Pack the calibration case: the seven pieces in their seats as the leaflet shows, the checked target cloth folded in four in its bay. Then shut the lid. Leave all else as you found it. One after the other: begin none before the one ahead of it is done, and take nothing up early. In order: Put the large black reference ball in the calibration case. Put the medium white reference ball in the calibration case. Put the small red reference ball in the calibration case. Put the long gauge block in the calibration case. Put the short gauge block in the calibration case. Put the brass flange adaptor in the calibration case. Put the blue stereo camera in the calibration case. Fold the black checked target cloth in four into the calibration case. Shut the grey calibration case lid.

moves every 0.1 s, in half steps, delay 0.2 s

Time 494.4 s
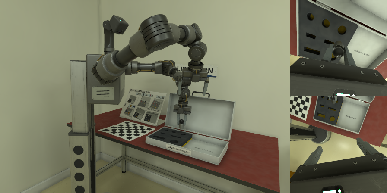C511 R559543492502594534600500494110e510480427 L565609568500600500591500459033e543516620

R495498497500502500500
hold
hold
hold
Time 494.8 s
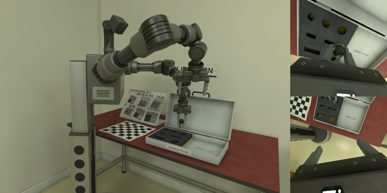C511 R558543491502594534600500494110e510480427 L564608568500600500591500459033e543516619

hold
hold
L504502507
L509506516500502500500
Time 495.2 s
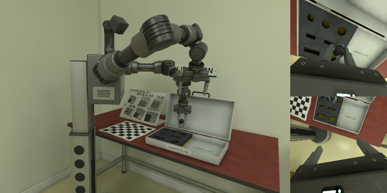C511 R559543492502594534600500494110e510480427 L565609568500600500591500459033e543516620

L518516531500504500500
L522528538500506500500
L520542537500506500500
L513550524
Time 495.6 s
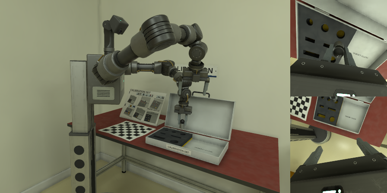C511 R559543491502594534600500494110e510480427 L567611572500600500590500457033e543516621

L506544511
L503530504
L500514500
hold
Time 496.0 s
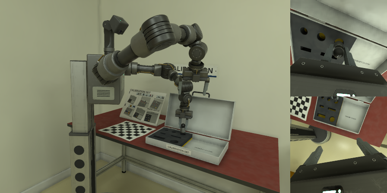C511 R559543492502594534600500494110e510480427 L570620577500600500589500455033e543522623

hold
hold
hold
L502508502
L502518502500502500500
